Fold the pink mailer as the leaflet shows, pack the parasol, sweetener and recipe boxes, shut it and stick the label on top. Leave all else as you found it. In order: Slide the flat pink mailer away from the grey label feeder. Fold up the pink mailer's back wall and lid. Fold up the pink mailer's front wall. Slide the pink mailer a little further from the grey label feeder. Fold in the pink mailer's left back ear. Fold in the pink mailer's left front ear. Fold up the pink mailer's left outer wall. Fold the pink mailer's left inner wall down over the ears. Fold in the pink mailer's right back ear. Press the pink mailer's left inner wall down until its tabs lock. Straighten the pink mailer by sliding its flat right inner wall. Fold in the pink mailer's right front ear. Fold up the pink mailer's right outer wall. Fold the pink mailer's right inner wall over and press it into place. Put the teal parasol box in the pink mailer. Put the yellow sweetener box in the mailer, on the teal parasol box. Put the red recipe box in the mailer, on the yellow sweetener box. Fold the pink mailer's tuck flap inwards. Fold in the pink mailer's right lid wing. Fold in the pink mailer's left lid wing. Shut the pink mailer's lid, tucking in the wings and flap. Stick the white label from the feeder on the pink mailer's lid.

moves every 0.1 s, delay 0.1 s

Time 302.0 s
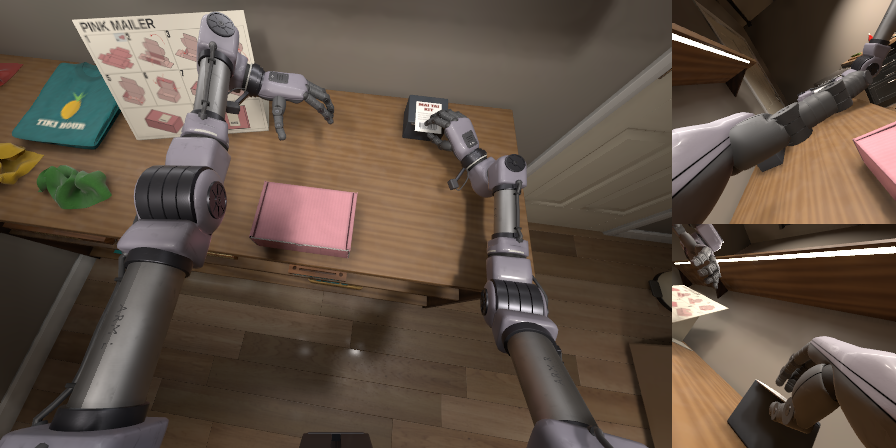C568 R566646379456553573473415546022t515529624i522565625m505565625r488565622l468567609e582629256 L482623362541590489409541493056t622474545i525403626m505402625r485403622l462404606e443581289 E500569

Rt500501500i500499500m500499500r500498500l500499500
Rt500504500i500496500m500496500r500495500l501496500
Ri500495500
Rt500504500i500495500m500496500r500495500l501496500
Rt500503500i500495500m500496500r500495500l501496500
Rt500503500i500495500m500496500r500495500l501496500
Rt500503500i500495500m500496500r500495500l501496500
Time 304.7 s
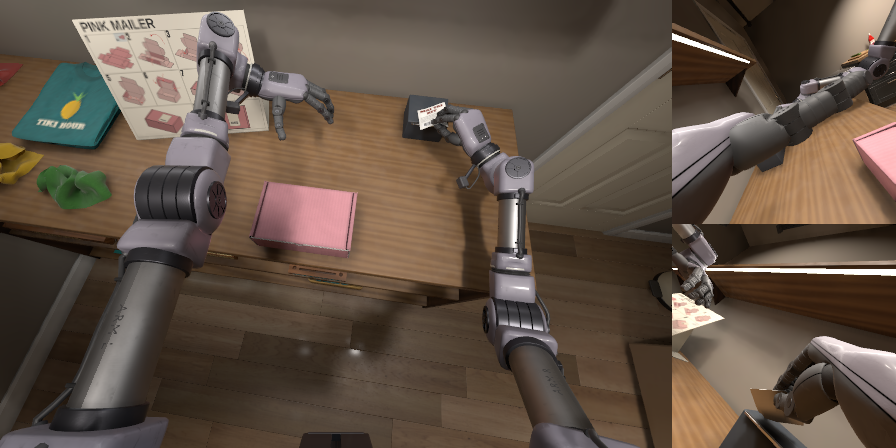C568 R565631370457553573473415546000t515540623i521551625m505553624r489547621l472549609e585635244 L482623362541590489409541493056t622474545i525403626m505402625r485403622l462404606e443581289 E500569

R496473478
R496473479
R493475481
R479488485499499504500
R462501490498499507500
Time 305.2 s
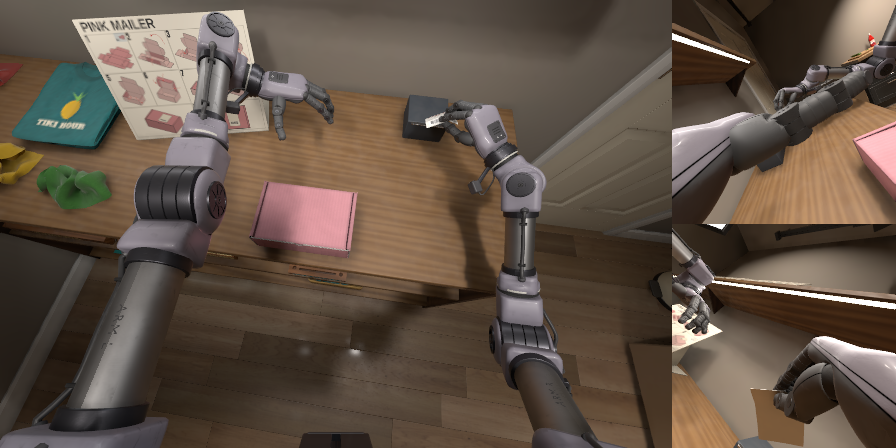C568 R562618360457553573473415546000t515540623i521551625m505553625r489547621l472549609e587638238 L482623362541590489409541493056t622474545i525403626m505402625r485403622l462404606e443581289 E500569

R452506492496500509500
R451503491496501510500
R453500489496502512500
R454496487495502513500
R456493486494504514500t502506498m500497498
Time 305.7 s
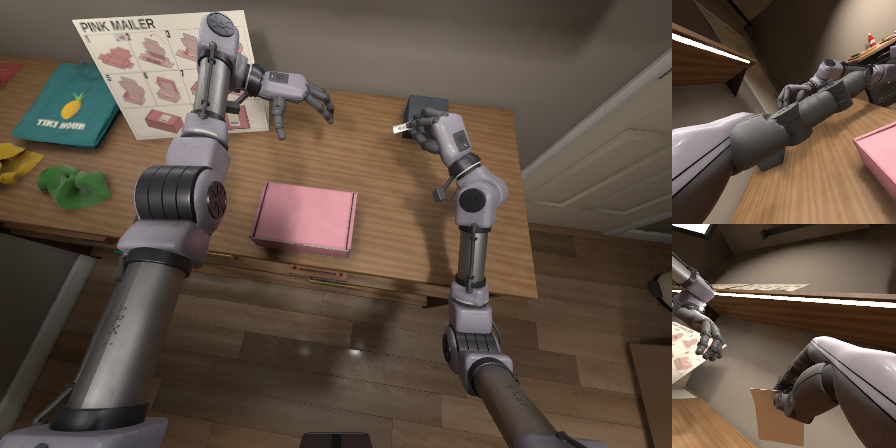C568 R540618355449550570487415551000t515540623i521551625m505553625r489547621l472549609e563646235 L482623362541590489409541493056t622474545i525403626m505402625r485403622l462404606e443581289 E500569

R462490486494505514500
R477493490496503509500
hold
hold
R500500501500500500500
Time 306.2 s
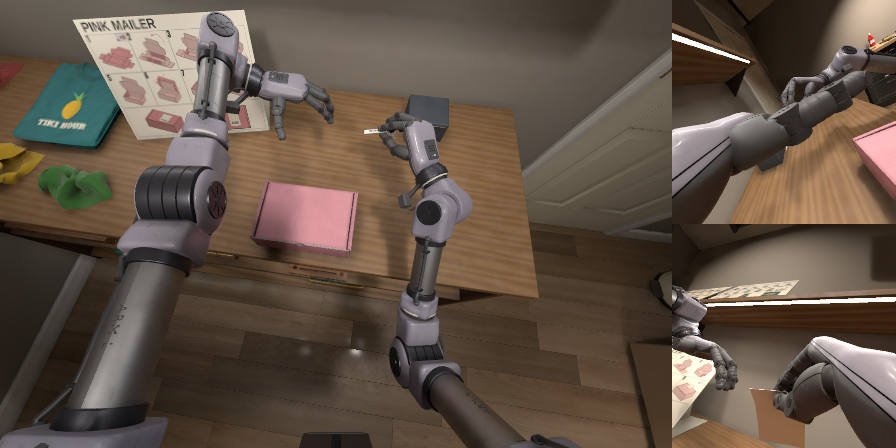C568 R525615349444545569506419558000t515540623i521550625m505553624r489547621l472549609e538647230 L482623362541591489409541493056t622474545i525403626m505402625r485403622l462404606e443581289 E500569

R499500500
hold
B499501500
B496506499
B489514497
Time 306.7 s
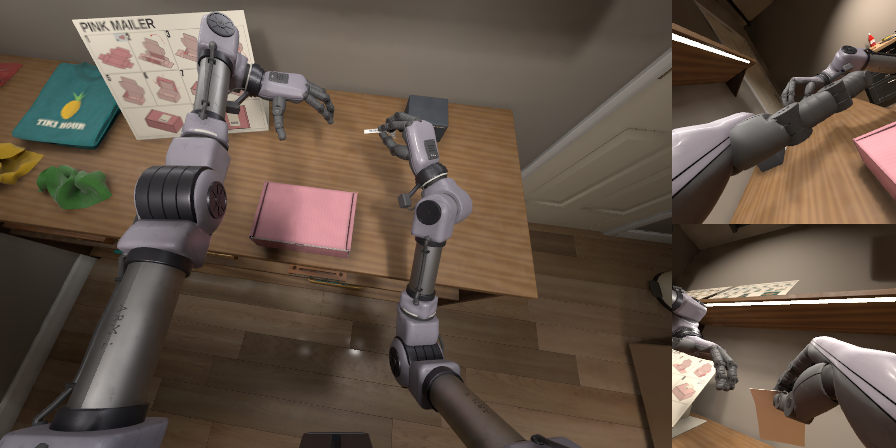C568 R525615349444545569506419558000t515540623i521550625m505553624r489547621l472549609e538647230 L482623362541590490409541493056t622474545i525403626m505402625r485403622l462404606e443581289 E500569

B481525495
B473535494
B467542493
B462547491
B460550490
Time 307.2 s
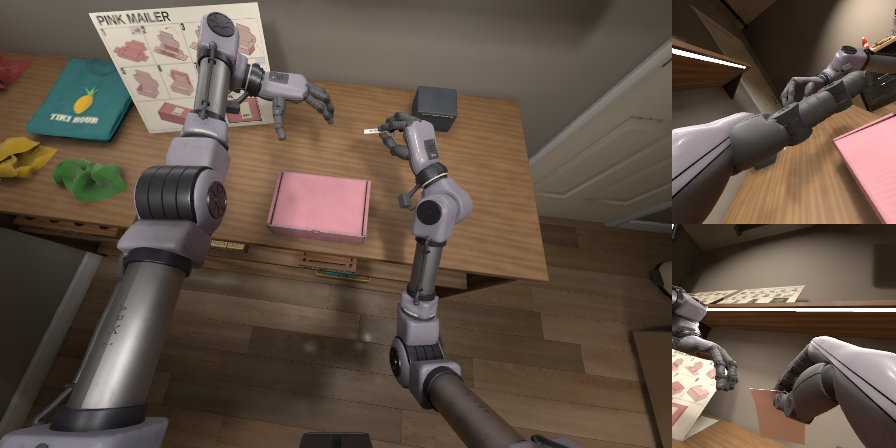C568 R525615349444545569506419558000t515540623i521550625m505553624r489547621l472549609e538647230 L482623362541591489409541493056t622474545i525403626m505402625r485403622l462404606e443581289 E500569

B460551490
B460551491
B464546492
B468540493
B475532494
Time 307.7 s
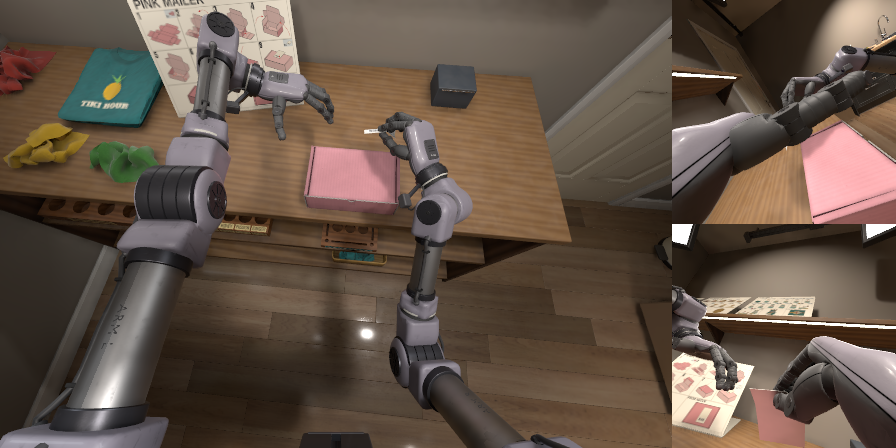C568 R524615349444545569506419558000t515540623i521550625m505553624r489547621l472549609e538647230 L482623362541591489409541493056t622474545i525403626m505402625r485403622l462404606e443581289 E500569

B482524495
B489514497
hold
hold
hold
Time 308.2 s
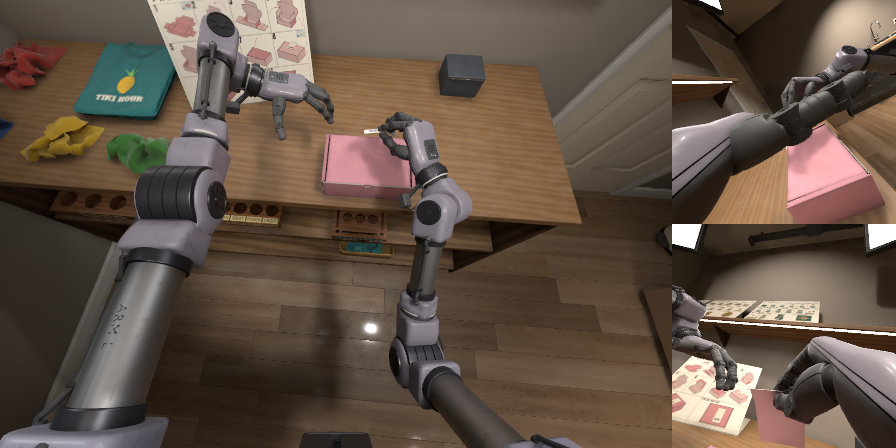C568 R524615349444545569506419558000t515540623i521550625m505553624r489547621l472549609e538647230 L482623362541591489409541493056t622474545i525403626m505402625r485403622l462404606e443581289 E500569

hold
hold
hold
hold
R501515500500501500500 L507509497
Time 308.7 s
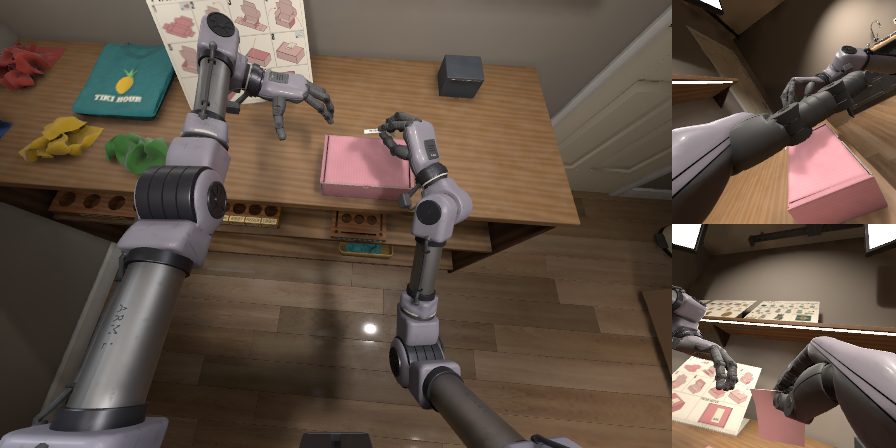C568 R525615349444545569506419558000t515540623i521550625m505553624r489547621l472549609e538647230 L482623362541590489409541493056t622474545i525403626m505402625r485403622l462404606e443581289 E500569

R501528500499503500500 L515518494
R501531499499503500500 L520524491499501500500
R500523499500502500500 L519522493
R500519498 L518521495500501500500
R500518494 L520522494
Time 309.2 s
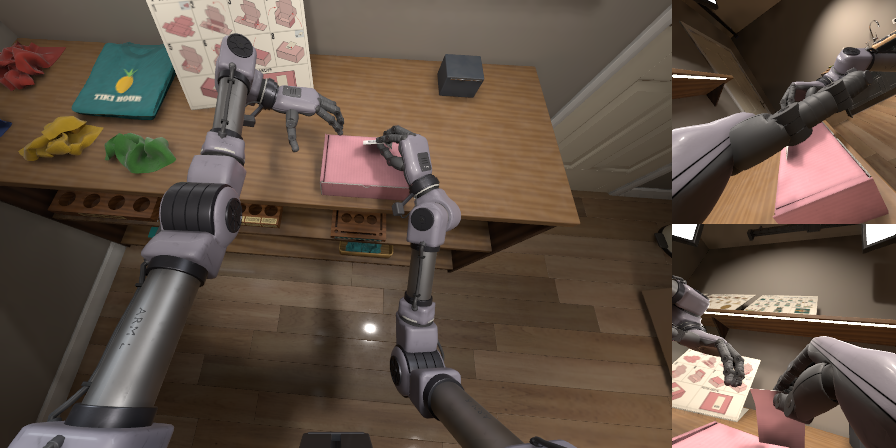C568 R525627349446546571508419558000t515540623i521550625m505553624r489547621l472549609e539649224 L490632359541590489409541494056t622474545i525403626m505402625r485403622l462404606e448591286 E500569

R500519491 L522519494
R499518491 L525516496
R499517490 L527514497
R499516489 L528513497501499500500
R499517489i499492496m500497498 L528514497501498500500
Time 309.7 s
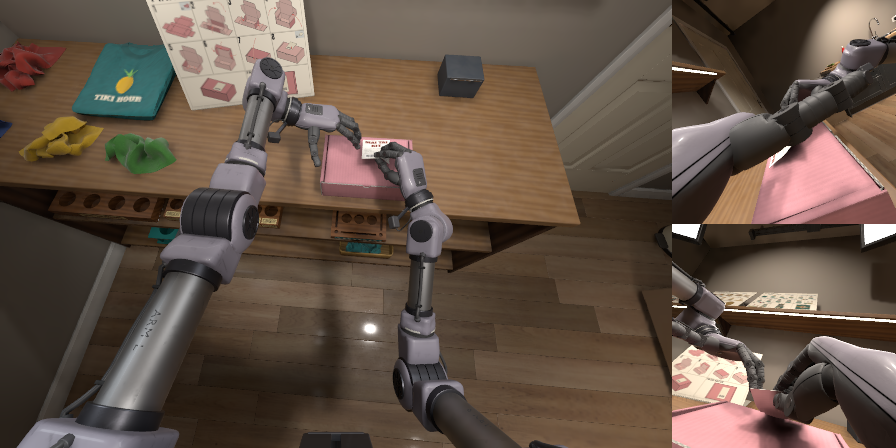C568 R525635345447546571508419558000t515540623i521550625m505553624r489547621l472549609e540650219 L501640357541590488409541494056t622474545i525403626m505402625r485403622l462404606e454591286 E500569

R499516490 L525515496501498500500
R500510494 L516514498502498501500
R500503498 L506515499
L501516500501498500500
L499514501501498500500
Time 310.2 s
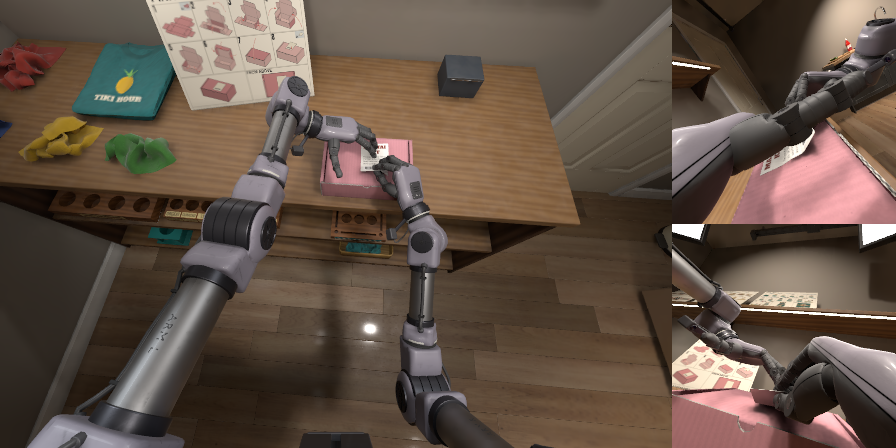C568 R524641341447546571508419558000t515540623i521550625m505552623r489547621l472549609e541651214 L511648355541591491409540492056t622474545i525403626m505402625r485403622l462404606e459595284 E500569

L499511500
Lm500504501e501508496
L499507498499499502500r500502500e502511496
L500507497m500506501e502506497
Ri499493497m500499500 Le502500499
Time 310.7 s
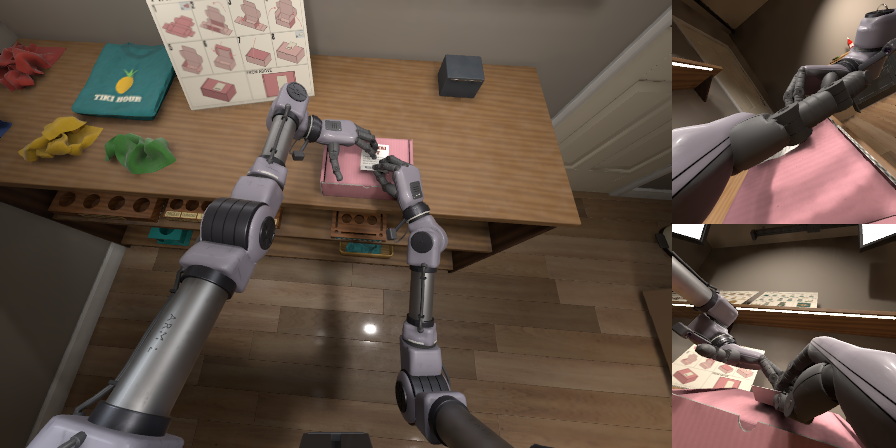C568 R524641341446546571508419558000t515539623i521550625m505551623r489547621l472549609e541651214 L511650356543590494410542492059t622474545i525401625m505398624r485401622l462404606e459596283 E500569

hold
hold
hold
hold
R501500499 Lm500506501
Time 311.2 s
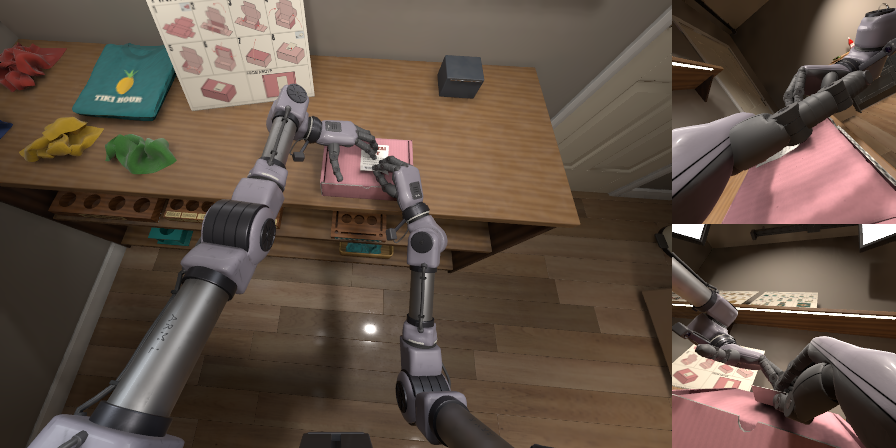C568 R524641341447546571508419558000t515539623i521550625m505551623r489547621l472549609e541651214 L511650356543590494410543492059t622474545i525402625m505399624r485401621l462404606e459597283 E500569

hold
hold
R500499499t501506499i500494498
R500498498t500502500i500498500m500499500 Lm500507501
R500497498t500499500i500500499m500501500
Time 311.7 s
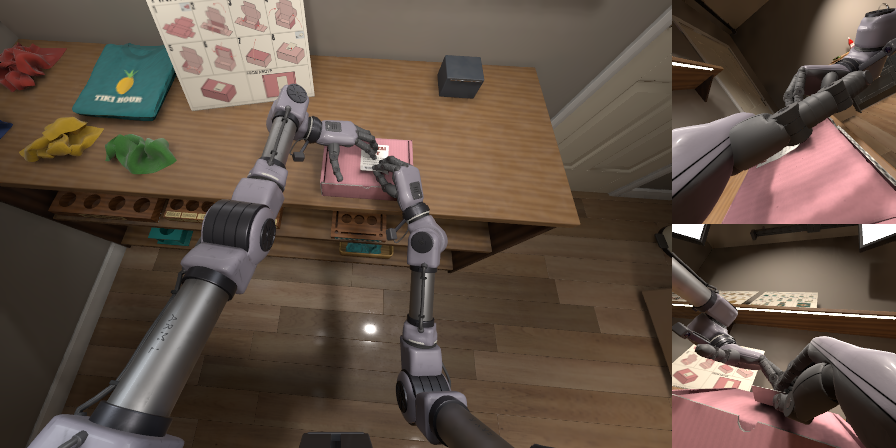C568 R524641341447546571508419558000t515539624i521551625m505552623r489547621l472549609e541651214 L511650356543590494410543492059t622474545i525402625m505399624r485401621l462404606e459597283 E500569

R501498497i500501500r500501500l500501500 Lr500501500
R501498493m500502500r500502500l500502500
R502498488t501500499i500502500m500502500
R503497485t502498499i500503500m500503500r500504500l499504500 Lm500504501
R503497484t502493500i501509500m500508501r499508500l499505500
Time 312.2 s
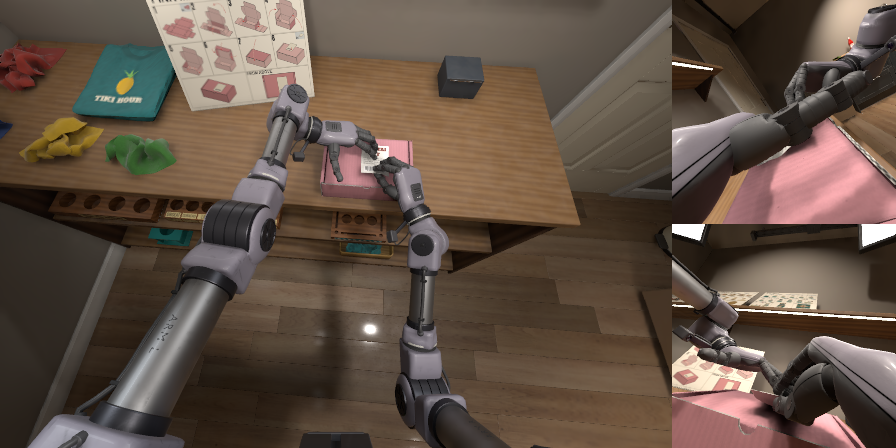C568 R525640339447546571508419558001t513536624i521552625m505553623r489549621l471551609e540651212 L511650356543590494410542492059t622474545i525400625m505399624r485401621l462404606e459597283 E500569

R502497484t503489500i501513501m500511502r499515500l497514501
R502498485t503489500r499511500l498510500 Lr500502501
R502499490i501506501m500505501r499510500
Rt501499500i500503500l499505500
Rt499503501m500501500
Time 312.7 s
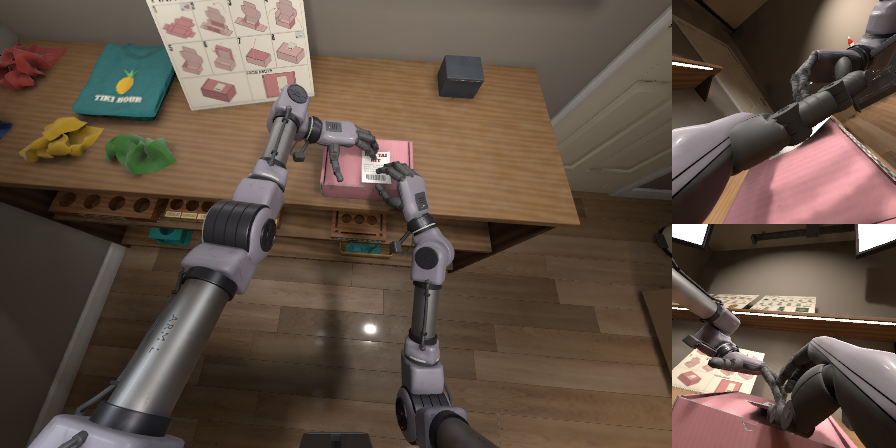C568 R526639333447546571508419558027t516523624i522565626m505565625r488564621l469563609e540652206 L511650356543590494410542492060t622474545i525402625m505397624r484400621l462404606e459597283 E500569

Rt499504501m500501500
Rt499503500
Li500501500
L499504498
L500499498
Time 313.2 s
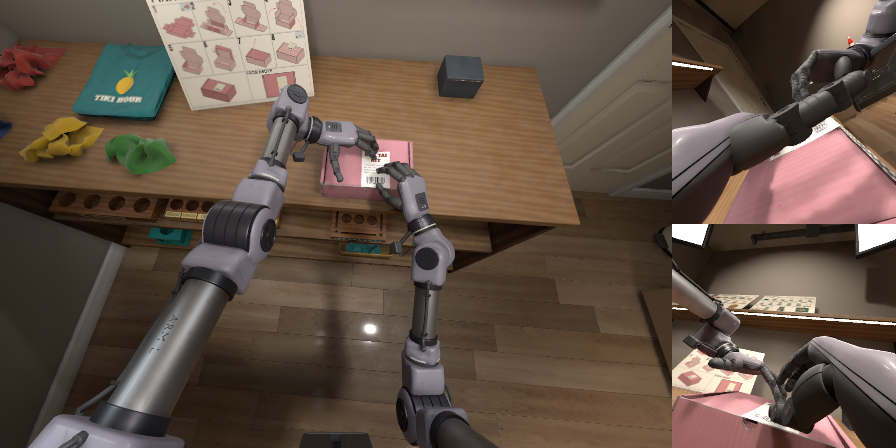C568 R526639333446546571508419558024t515527624i522567626m505566625r487567621l468567610e541652206 L511650356543590494410542492060t622474545i525402625m505397624r484400621l462404606e459597283 E500569

L501498500r500503500
L501499503500499502500r500501500
L500500506501498502500
L501500506501497502500
L501501506501497501500
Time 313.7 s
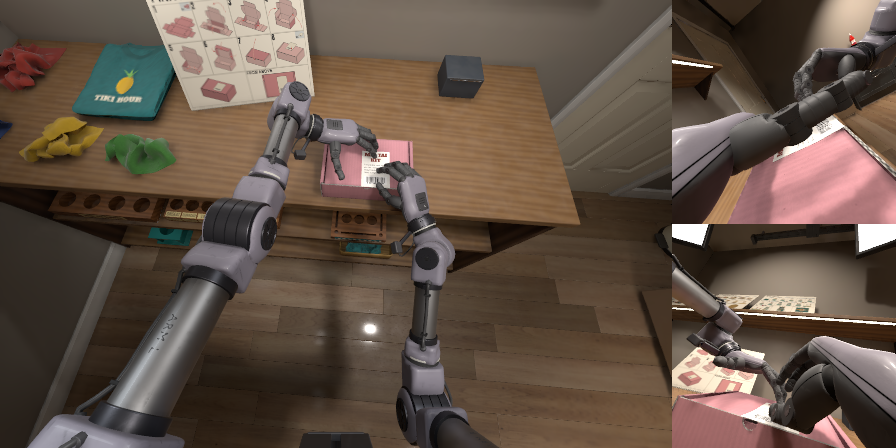C568 R526639333446546571508419558024t515527624i522567626m505566625r487567621l468567610e540652206 L511650357541591495409541490057t622474545i525402625m505400625r485402622l462404606e459595283 E500569

L501501506501497501500e501501498
L500501505501497501500e501506498
hold
hold
hold
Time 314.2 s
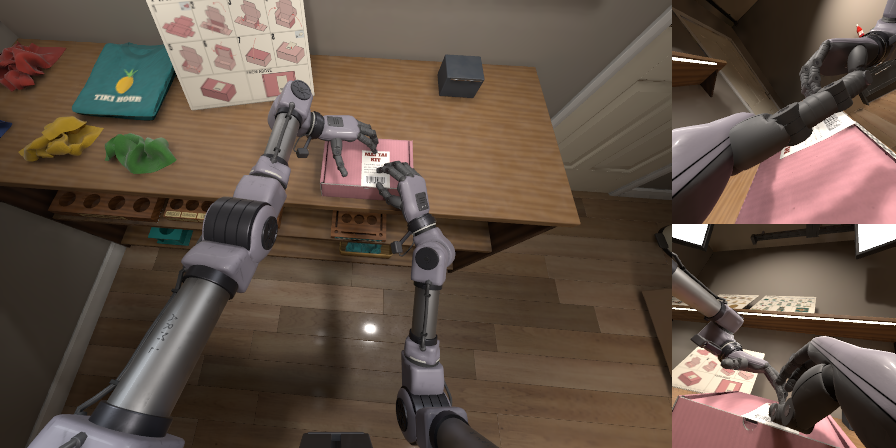C568 R526638333446546571508419558024t515527624i522567626m505566625r487567621l468567610e540652206 L512649360541591498409540487057t622474545i525402625m505401625r485402622l462404606e460595283 E500569

hold
R510495496 L501496495
R520490492 L501490490
R526488490 L503487485
R530486492 L502490481
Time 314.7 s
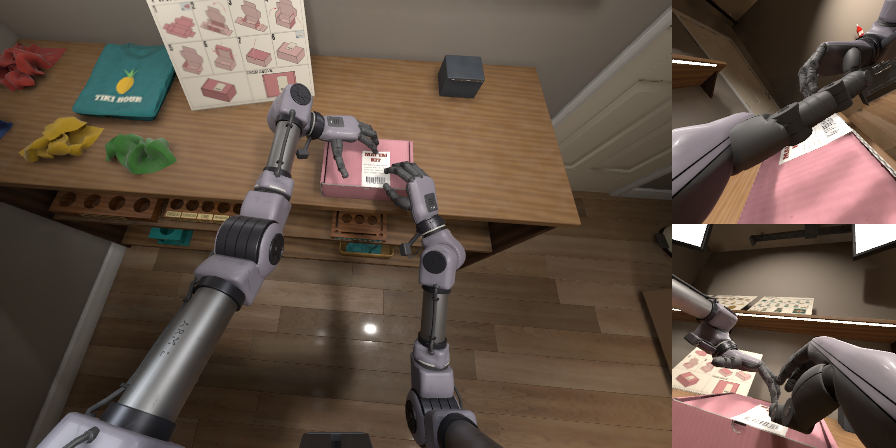C568 R531636330446546571508419558024t515527624i522567626m505566625r487567621l468567610e545652205 L512647357540592499409540487056t622474545i525402625m505403625r485402622l462404606e461604279 E500569

R537482493 L499496473
R544481493 L499504474
R546482495 L500509485
R546481499 L500512497
R545482501 L500516501
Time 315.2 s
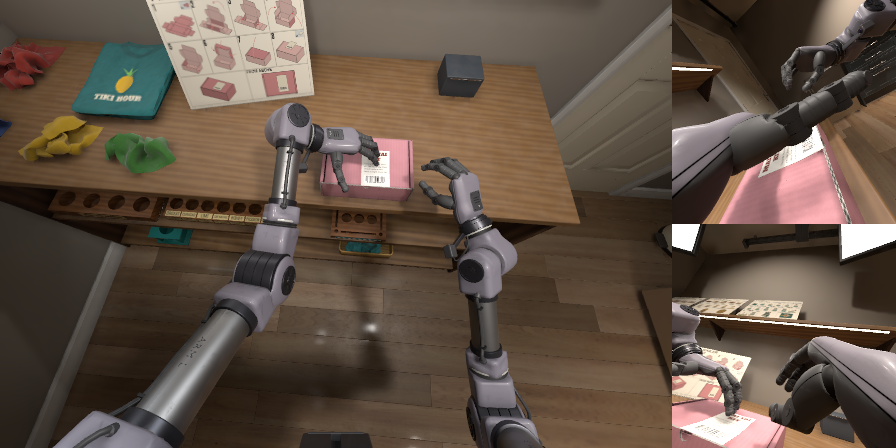C568 R552627327446546571507419558024t515527624i522567626m505566625r487567621l468567610e575650202 L512647347540592499409540487056t622474545i525402625m505403625r485402622l462404606e464619269 E500569

R547482499 L500516500
R546483498
R534487499 L500500499
R516495500 L500488499
L499482493
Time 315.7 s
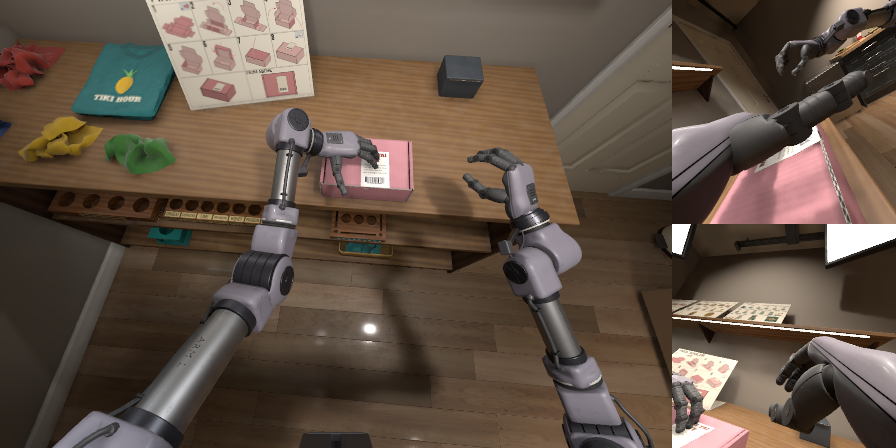C568 R573618327446546571507419558024t515527624i522567626m505566625r487567621l468567610e610631200 L512648347541591498409540487056t622474545i525402625m505402625r485402622l462404606e464619268 E500569

L498483484
L499492476499501500500
L498499474498503498500
L498505481498504498500
L498511492
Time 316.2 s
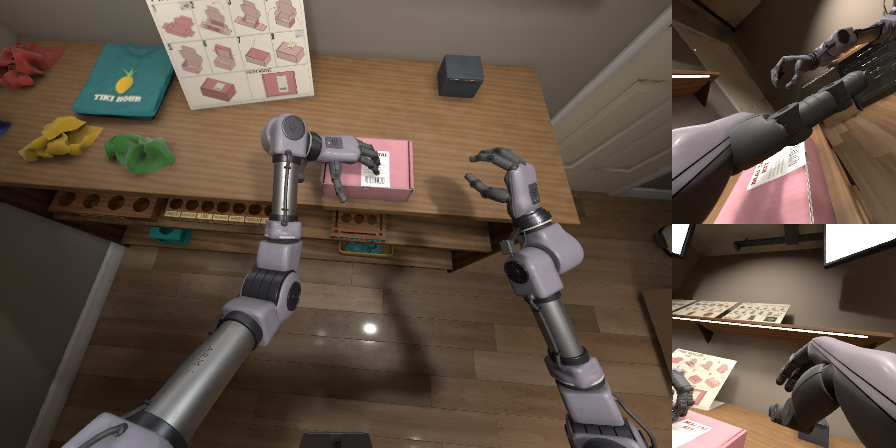C568 R573619327446546571508419558024t515527624i522567626m505566625r487567621l468567610e609631200 L511645337542591496410541489056t622474545i525402625m505403625r485402622l462404606e466626261 E500569

L500513498
L500513499
L500512500500499500500
L500512500
L500509500
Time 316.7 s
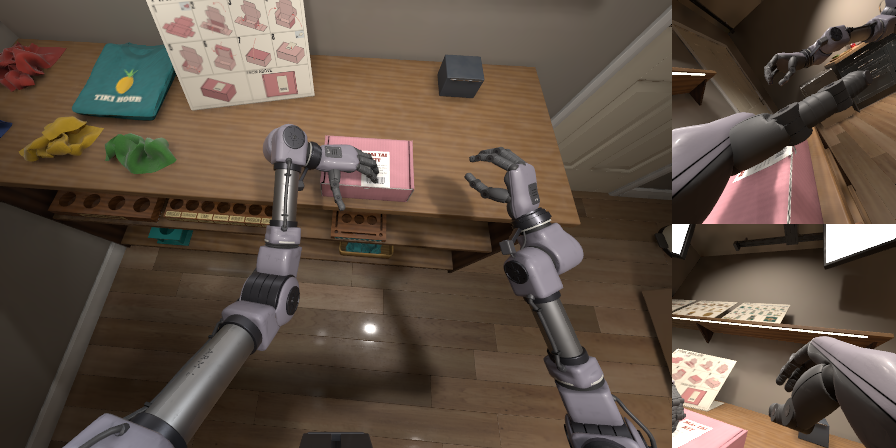C568 R573619327446546571508419558024t515527624i522567626m505566625r487567621l468567610e609631200 L511650337542590496410542489057t622474545i525402625m505401624r485402622l462404606e466627260 E500569

L500508499
hold
Lm500504501
hold
hold
Rt500498500i500502500m500502500r500502500l499502500 L495488500m500503501
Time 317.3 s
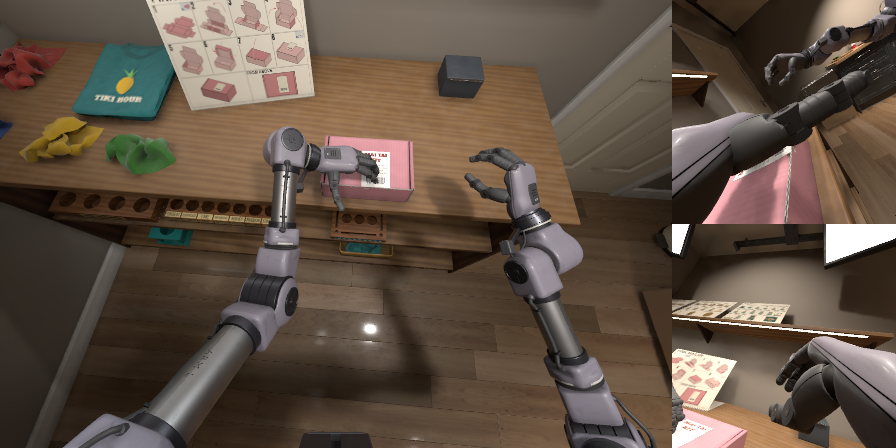C568 R573619327446546571508419558024t515527624i522567626m505566625r487567621l468567610e609631200 L511651337544590497410543490058t622474545i525401625m505400624r485402622l462404606e465628260 E500569

Rt500494500i501505500m500506500r500505500l499506500 L487472501i500501500m500501500
Rt500491500i501508500m500509500r499508500l498509500 L473467504t497507512i500497500m500497500r500498500l500498499
Rt500490500i501510500m500510500r499510500l498510500 L460476506t483522539m500494500r500495500l499496498
Rt500489500i501511500m500511500r499511500l498510500 L453483506t459532558i501494499m500493500r499492500l499494497
Rt500489500i501511500m500511500r499511500l498510500 L452484506t430530558m500495500
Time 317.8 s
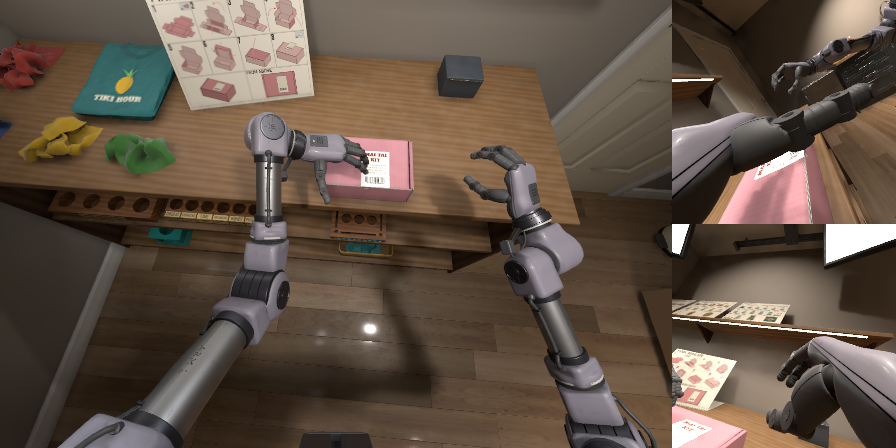C568 R573619327446546571508419558042t515519624i523575626m505575625r487575621l466576610e609631200 L501640338542591496410541489069t617483561i525399625m505398625r484400622l461403606e459627263 E500569

Rt500489500i501511500m500511500r499511500l498509499 L453484507t423517539i500496500
R500500500t500489500i501511500m500511500r499511500l498508498 L453485507
Rt500489500i501511500m500511500r499510500l498509497 L453485507t468501505
Rt500489500i501510500m500511500r499510500l498509497 L457487506
Rt500489499i501507500m500510499r499508500l498508497 L473492503t489499501
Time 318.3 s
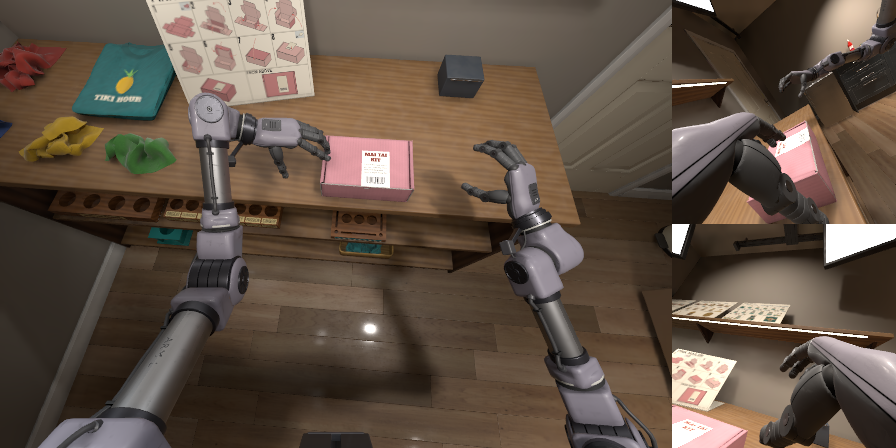C568 R573619327446546571508419558077t515501624i525593626m505593626r485593621l462592608e609631200 L476632342542591496410541489096t527513623i526395625m505394625r484394622l460398603e438624268 E500569

Rt500490499i501508499m500510500r499510500l499507497 L490497501
Rt500494499i501506499m500506500 L500500500t496499500m500500501
hold
hold
Lt499500500
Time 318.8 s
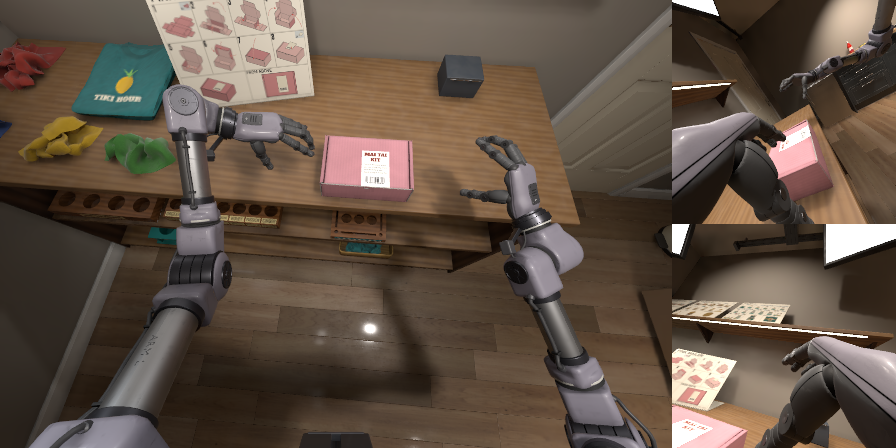C568 R573619327446546571508419558096t515488623i526605625m505606625r484606622l461600604e609631200 L469630342542591496410541489096t516512623i526396625m505393626r484394622l460398603e433622269 E500569

hold
R500500501
hold
hold
hold
hold
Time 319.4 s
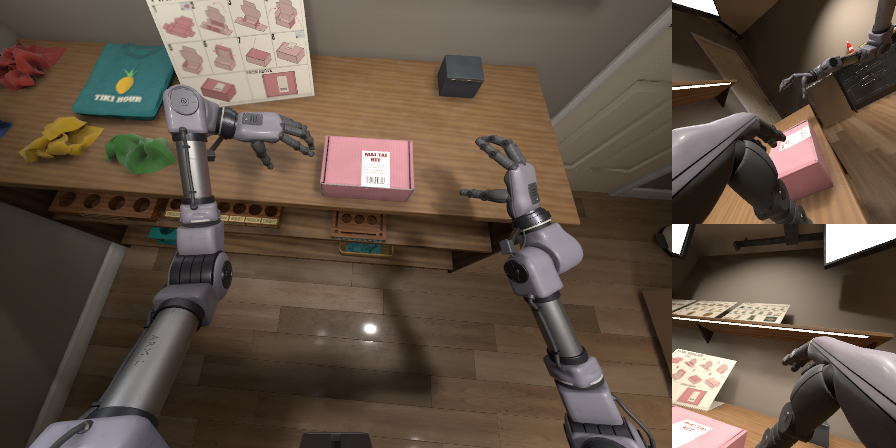C568 R573619327446546571508419558096t515488623i526604625m505606625r484606622l461600604e609631200 L469630343542591496410541489096t515512623i526396625m505393626r484394622l460398603e433622269 E500569

hold
hold
hold
hold
hold
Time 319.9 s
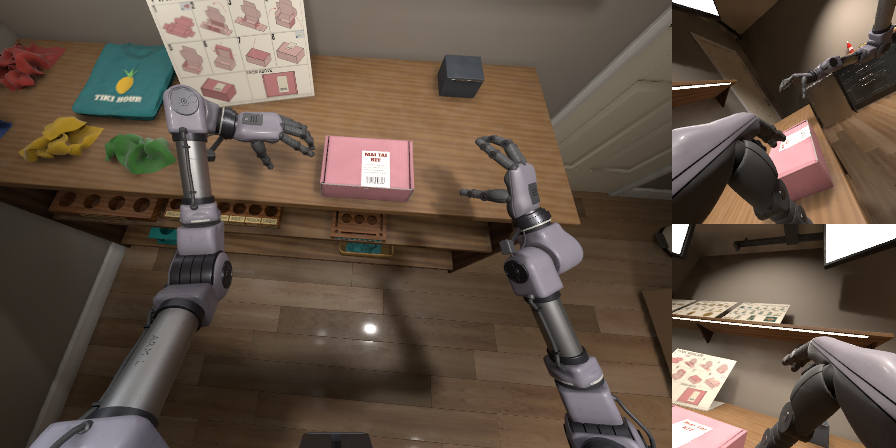C568 R573619327446546571508419558096t515488623i526604625m505606625r484606622l461600604e609631200 L469630342542591496410541489096t515512623i526396625m505393626r484394622l460398603e433622269 E500569

hold
hold
hold
hold
hold
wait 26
done
